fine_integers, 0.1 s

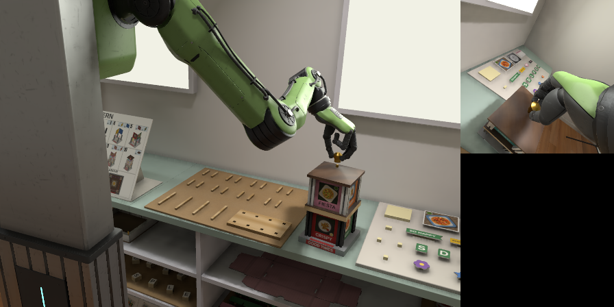R 441 -498 272, -1 -1 -100, -3 -100 1, 16, tips 15 30 124, 23 62 125, 6 60 125, -10 43 56. Base. Camera -695 -620 685, 87 34 -35, 37 -93 1
44150,-49803,27212,31282,-455,-136,1643,1505,2967,12429,2348,6191,12535,592,6028,12529,-997,4345,5597,0,0,0

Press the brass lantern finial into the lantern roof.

44067,-49880,26793,31283,-592,-137,146,1572,4295,12081,2218,5420,12305,562,5356,12210,-996,4353,5599,0,0,-4
